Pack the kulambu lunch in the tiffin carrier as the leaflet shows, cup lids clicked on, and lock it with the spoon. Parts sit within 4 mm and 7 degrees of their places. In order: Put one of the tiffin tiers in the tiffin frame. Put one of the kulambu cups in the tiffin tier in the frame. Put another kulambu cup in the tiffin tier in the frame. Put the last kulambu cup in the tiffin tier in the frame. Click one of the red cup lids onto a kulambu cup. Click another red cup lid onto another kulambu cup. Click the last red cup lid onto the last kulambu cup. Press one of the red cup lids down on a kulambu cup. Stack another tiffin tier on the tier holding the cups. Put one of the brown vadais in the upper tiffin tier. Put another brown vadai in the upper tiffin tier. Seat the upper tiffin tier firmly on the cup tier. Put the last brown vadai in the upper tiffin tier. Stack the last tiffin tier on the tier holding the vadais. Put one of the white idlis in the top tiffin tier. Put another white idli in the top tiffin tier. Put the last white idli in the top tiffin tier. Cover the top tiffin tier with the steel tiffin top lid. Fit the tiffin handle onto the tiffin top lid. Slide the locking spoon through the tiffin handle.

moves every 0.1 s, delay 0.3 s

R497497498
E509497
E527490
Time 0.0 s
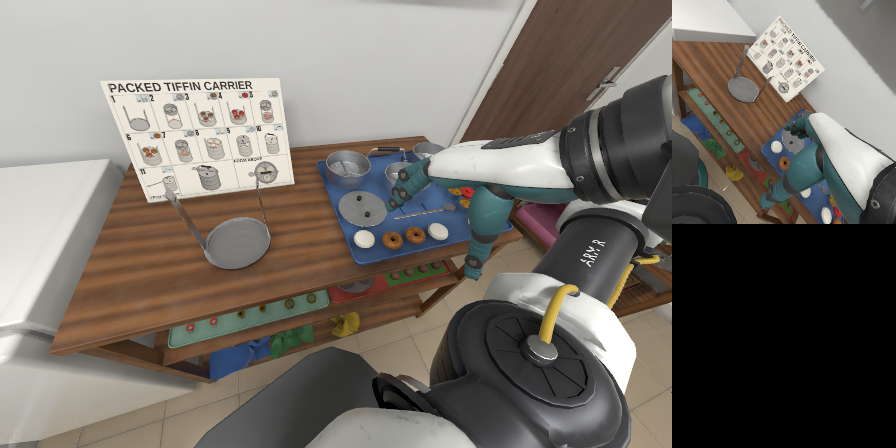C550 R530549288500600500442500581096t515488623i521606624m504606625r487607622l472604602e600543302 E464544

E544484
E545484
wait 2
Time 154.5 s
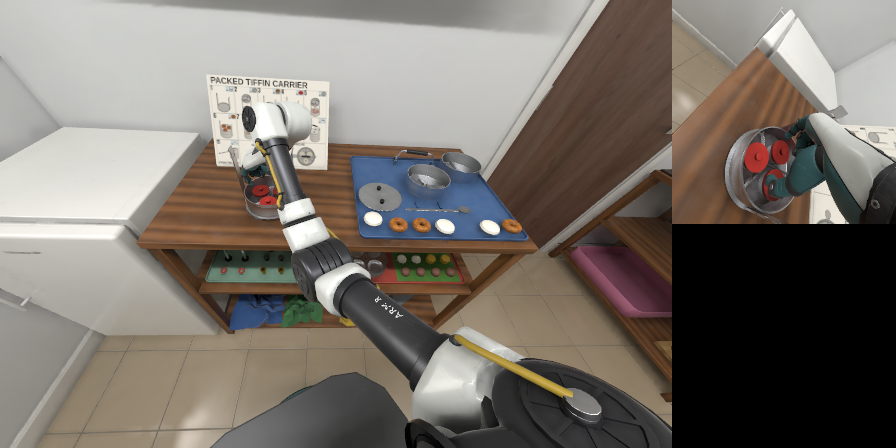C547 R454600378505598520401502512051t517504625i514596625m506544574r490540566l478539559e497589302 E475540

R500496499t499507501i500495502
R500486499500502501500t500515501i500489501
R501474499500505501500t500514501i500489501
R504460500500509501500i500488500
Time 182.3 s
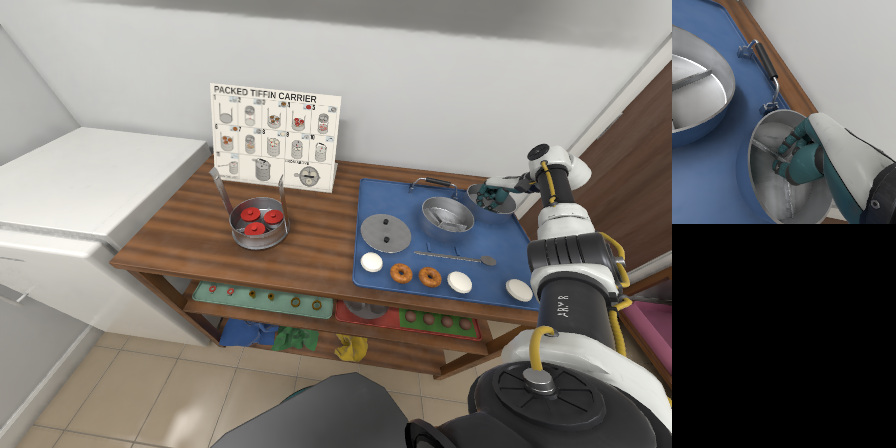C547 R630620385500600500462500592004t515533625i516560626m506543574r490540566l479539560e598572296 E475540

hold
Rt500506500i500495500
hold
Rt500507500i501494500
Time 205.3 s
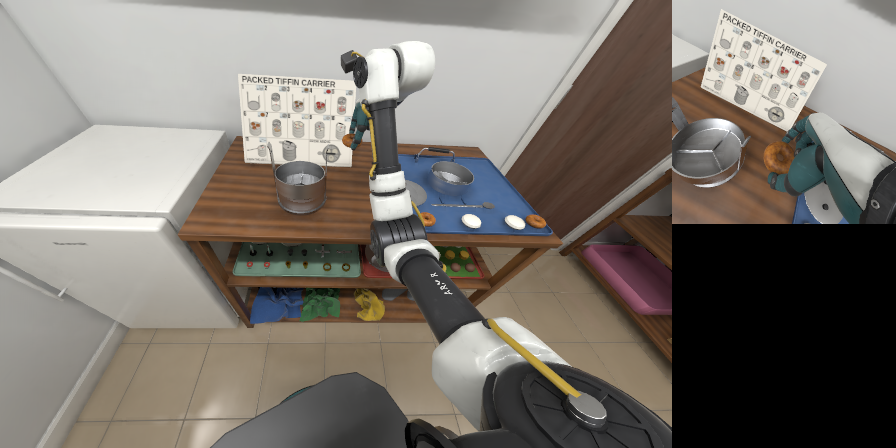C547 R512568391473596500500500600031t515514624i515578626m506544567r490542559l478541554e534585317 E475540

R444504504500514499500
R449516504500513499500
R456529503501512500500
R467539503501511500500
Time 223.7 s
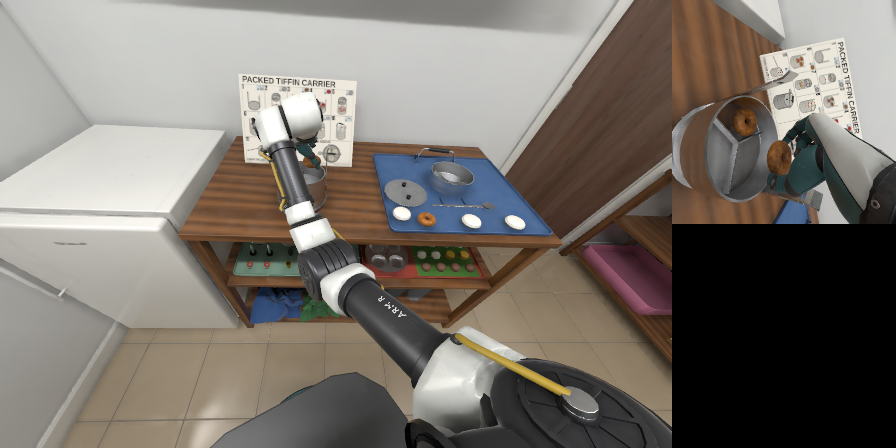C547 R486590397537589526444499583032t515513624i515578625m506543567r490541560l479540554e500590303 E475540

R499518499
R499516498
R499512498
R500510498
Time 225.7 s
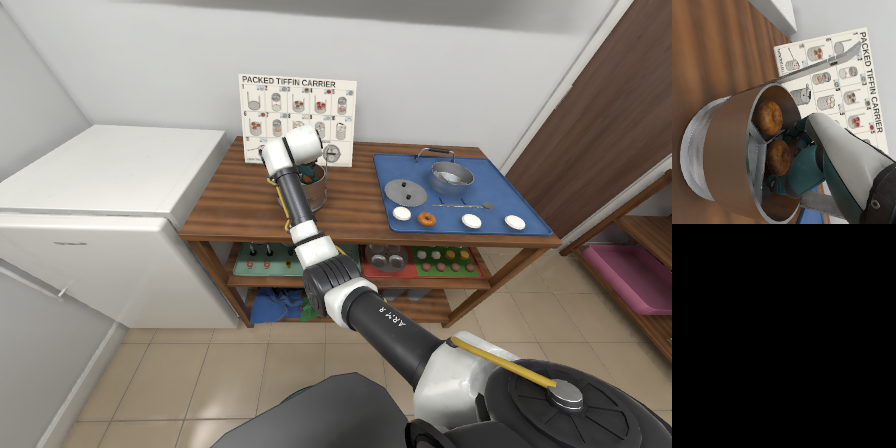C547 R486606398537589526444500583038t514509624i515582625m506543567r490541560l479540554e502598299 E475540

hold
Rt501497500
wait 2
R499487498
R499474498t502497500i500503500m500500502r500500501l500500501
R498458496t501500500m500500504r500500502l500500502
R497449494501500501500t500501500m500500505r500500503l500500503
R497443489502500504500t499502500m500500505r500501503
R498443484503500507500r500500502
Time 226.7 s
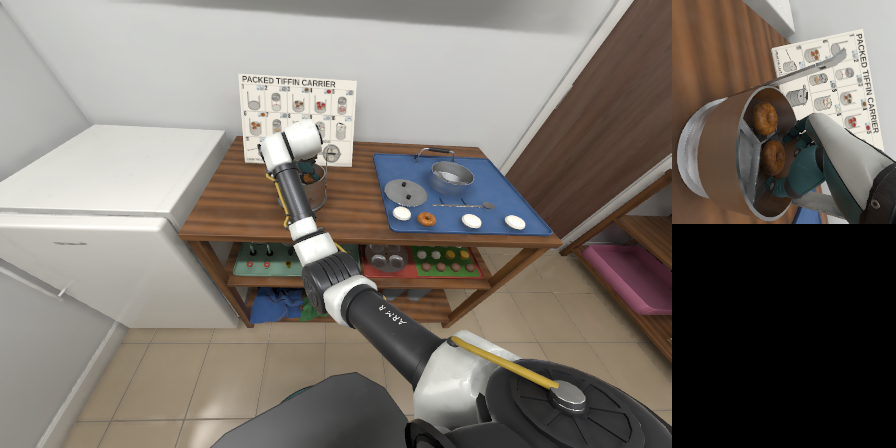C547 R486602397537589526444500583041t515506624i515583625m506543567r490541560l479540554e502596300 E475540

R501443480504498510500m500500502r500500502l500500502
R506445477505496512500
R514447474506495513500r500500502
R520452471507494514500l500499501
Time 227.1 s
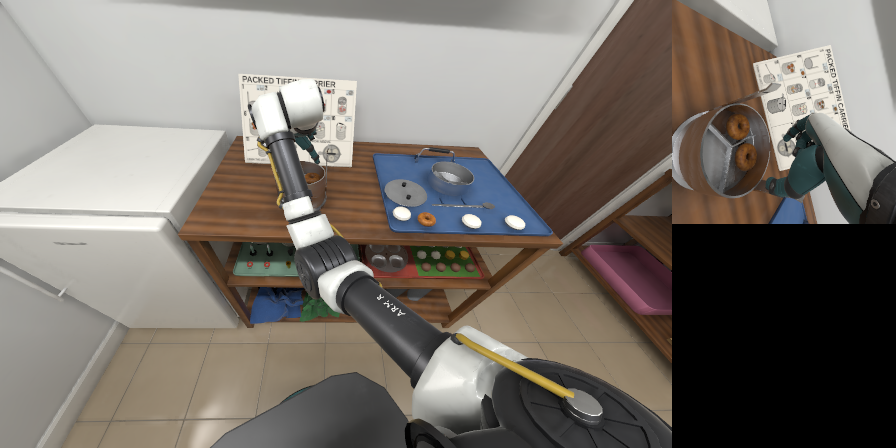C547 R485580394532590528444494583041t515508624i515585625m506543573r490541563l478540557e499588304 E475540

R529459469507495516500r500499501
R537468468506496516500
R545480469505499515500l501499501
R549490472504501514500
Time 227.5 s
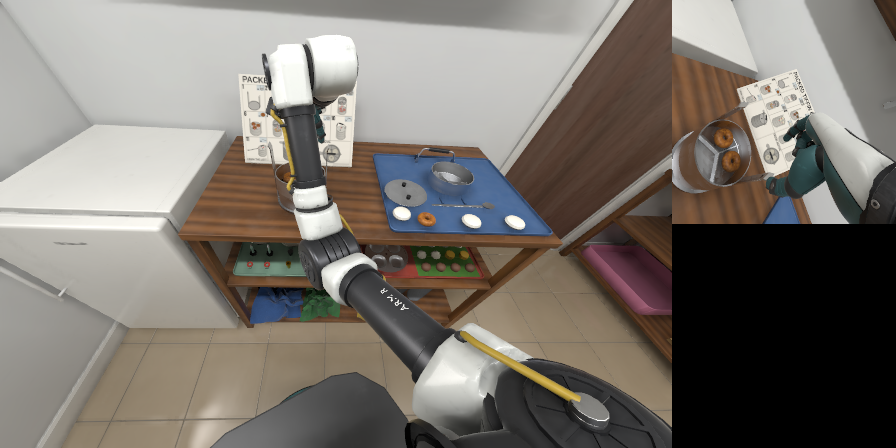C547 R489559384513591538441476577041t515508624i515585625m506543574r490541565l478540559e501586307 E475540

R546499477502504512500l501500500
R542505481500507509500
R538508485499509507500
R536510488498511506500
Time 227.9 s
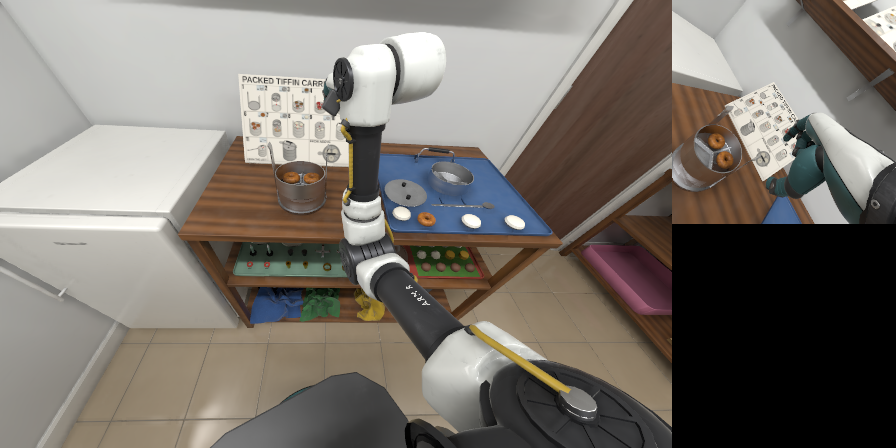C547 R506550372493588547447457573041t515508624i515585625m506543574r490540566l479539560e524593312 E475540

R534512490497512505500
R533513493496514504500
R533514495494517504500
R529515496494517503500
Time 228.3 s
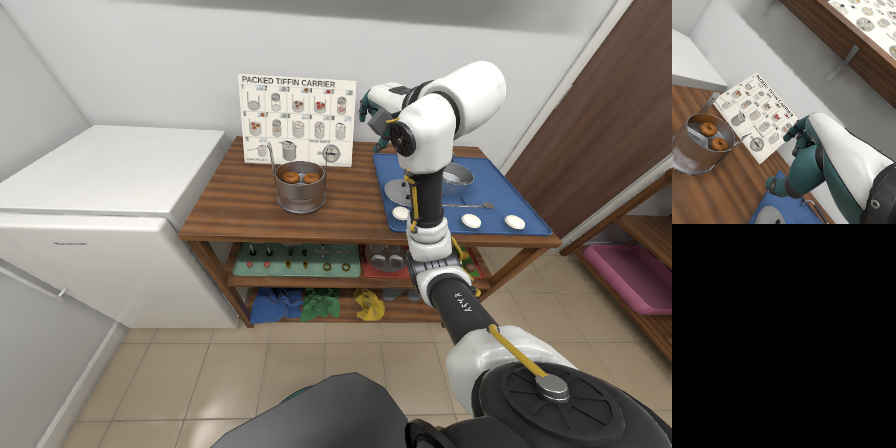C547 R522553366489587548462452579041t515508624i515585625m506543574r490540566l479539559e559597308 E475540

R526514498494516502500
R523513499493516502500e545459477
R523513500493517502500e526471485
R523515501492518503500e516480490
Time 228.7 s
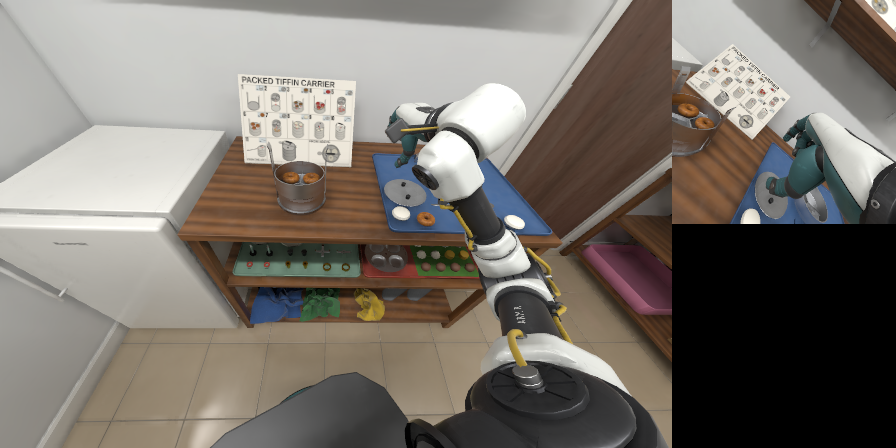C547 R536560363494590543484456588041t515508624i515585625m506543574r490540566l479539559e590588296 E475540

R523515503492518503500e515477491
R523516503492518503500e517469490
R523516503492518503500e515464490
R522516503491517504500
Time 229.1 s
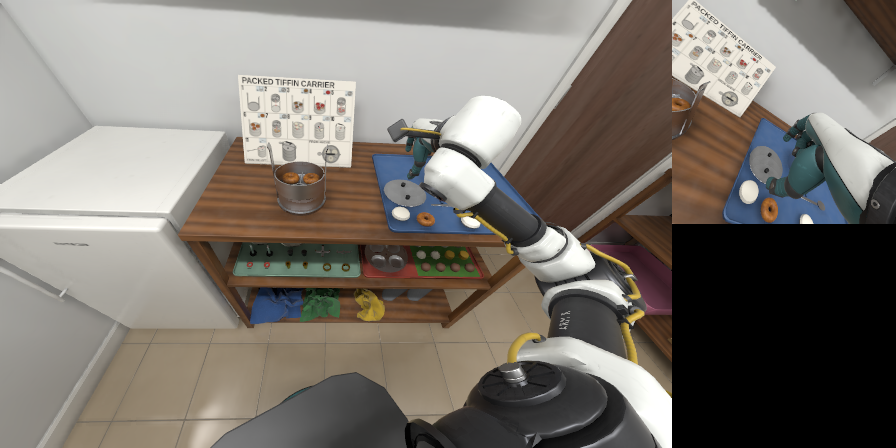C547 R547568363501594534507466594041t515508624i515585625m506543574r490540566l479539559e603575289 E475540

R522517504491517504500
R522519505492517504500
R523520506492517505500
R524523507492517506500
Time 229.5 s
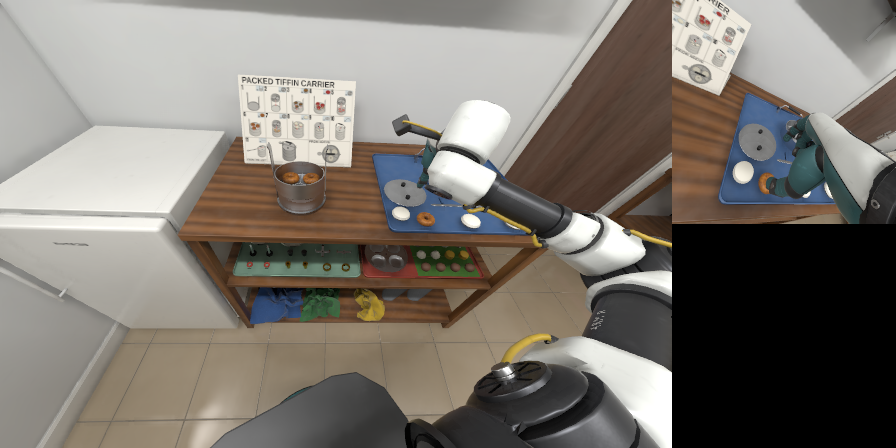C547 R558576364503598522533478592041t515508624i515585625m506543574r490540566l479539559e609562285 E475540

R526526508493517506500
R525531508494516506500
R522536507495515506500
R516535505497512505500
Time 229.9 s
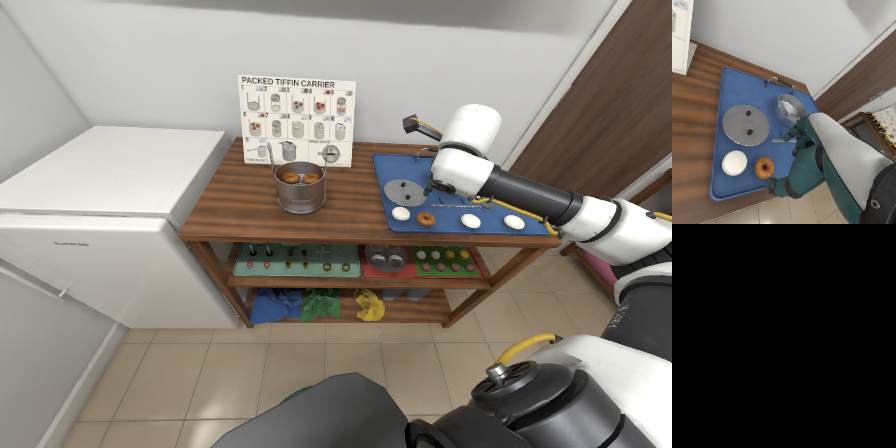C547 R568585366499600509556493582041t515508624i515585625m506543574r490540566l479539559e611552283 E475540

R506528500498508503500
R500520497499505502500
R498508497
hold
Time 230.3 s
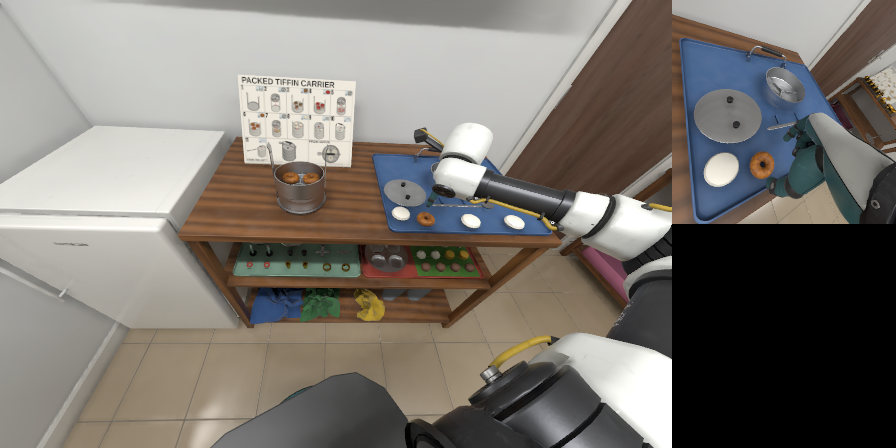C547 R577600369492600503572504569041t515508624i515585625m506543574r490540566l479539559e611549283 E475540

R499498499
hold
hold
R499507499
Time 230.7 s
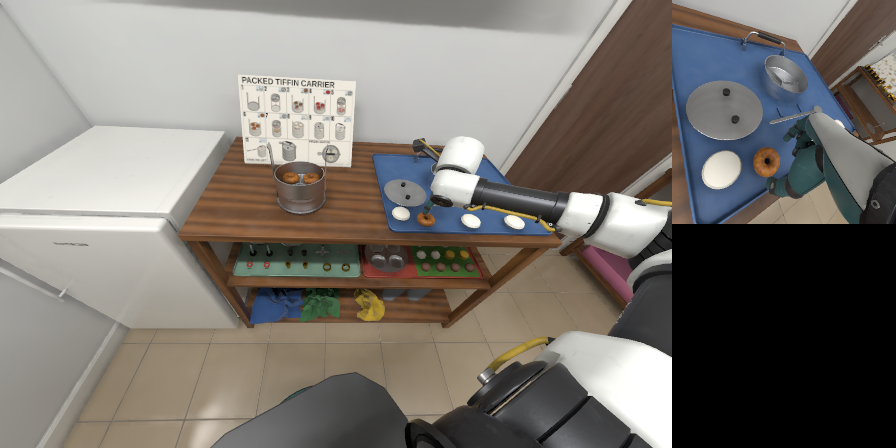C547 R577606369490599502575506565041t515508624i515585625m506543574r490540566l479539559e610546284 E475540

R499517500
R499521500
R498519500
R499516499
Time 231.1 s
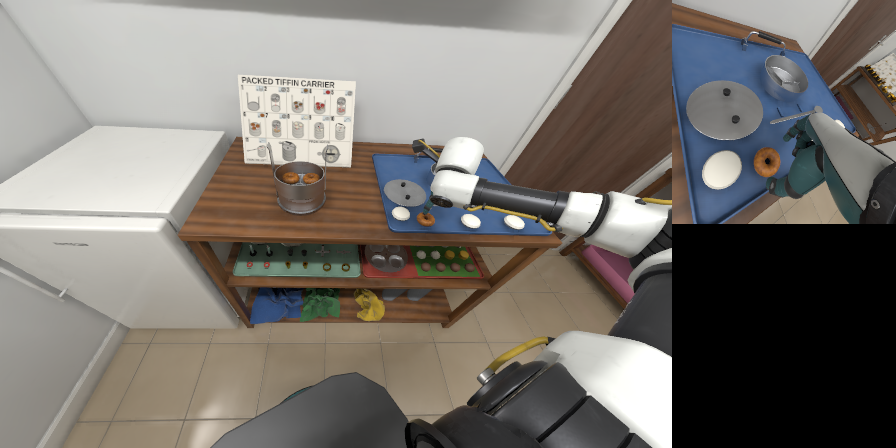C547 R577606369490599502575506565041t515508624i515585625m506543574r490540566l479539559e610545285 E475540

R499513499
R500509499
R500505499
R499502499
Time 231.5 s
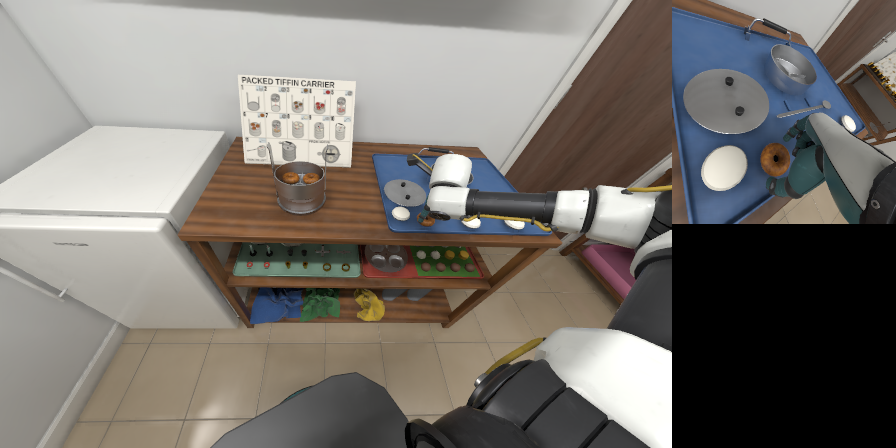C547 R576616369490599502575506566041t515508624i515585625m506543574r490540566l479539559e608540287 E475540

hold
hold
hold
Rt500505500i500495500
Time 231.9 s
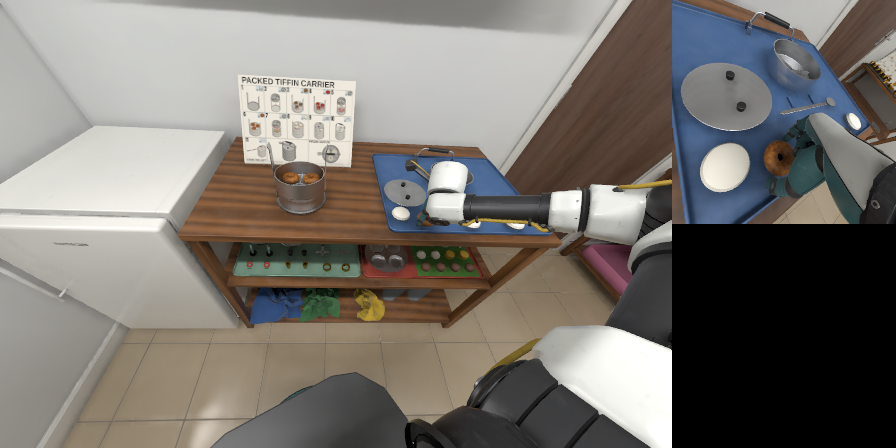C547 R576620369490599502575506565041t515508624i515585625m506543574r490540566l479539559e606539289 E475540

hold
Rt500505500i500495500
Rt500504500i500495500
Rt500504500i500495500
Rt500502500i500497500
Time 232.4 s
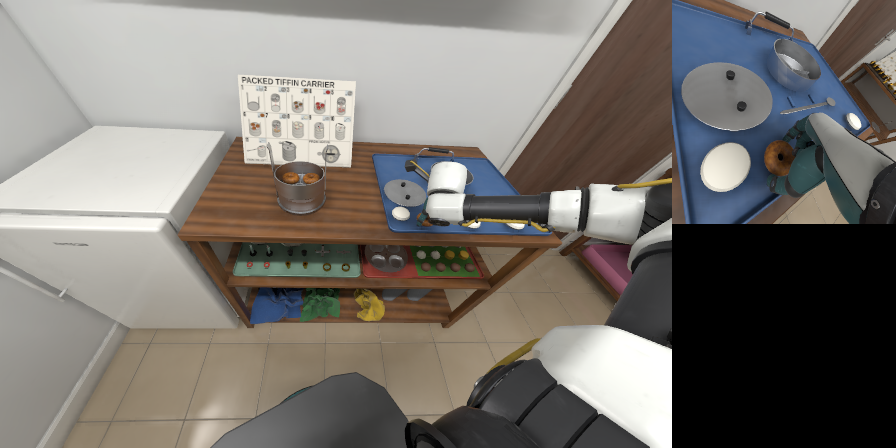C547 R576620369490599502575506566036t515511624i515581625m506543574r490540566l479539559e606539289 E475540

Rt501505500i501495500m500500498r500500498l500500498
Rm500500497r500500497
Rt500507500i501494500m500500497l500500497
Ri501494499m500500497r500500497
Rm500500497r500500497l501500498
Ri500494499m500500497l500501498
hold
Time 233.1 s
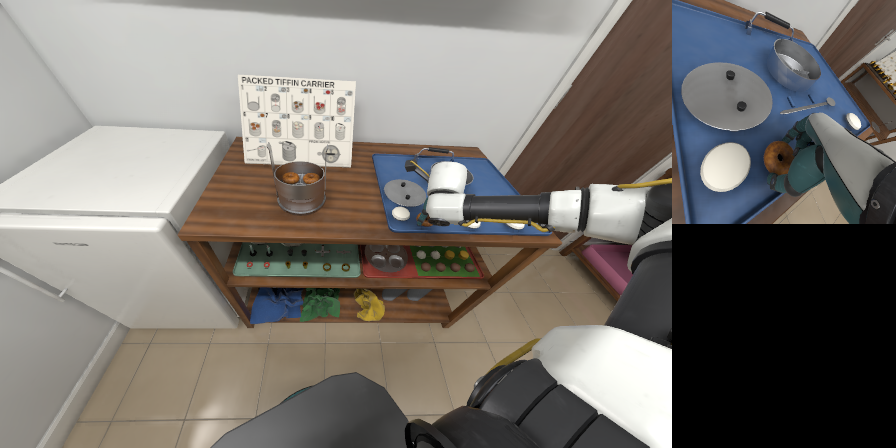C547 R576620369490599502575506565032t515514624i515578626m506543571r490540563l479539557e606539289 E475540

R500492499m500501498r500501498l500501498
R500482498
R493473504501497500500
R481469514500492500500
